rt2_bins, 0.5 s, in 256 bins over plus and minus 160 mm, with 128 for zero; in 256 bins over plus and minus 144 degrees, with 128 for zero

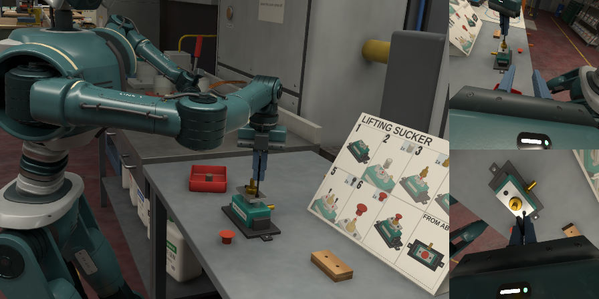R 480 7 139, 0 1 -100, 100 -6 -1, 4. L 309 244 200, 25 -90 -35, -96 -27 0, 36. Base. Camera 417 -1061 547, -2 95 -31, 100 4 5

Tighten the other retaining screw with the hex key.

0 129 127 127 127 129 73 255 128 128 128 128 128 128 172 128 128 128
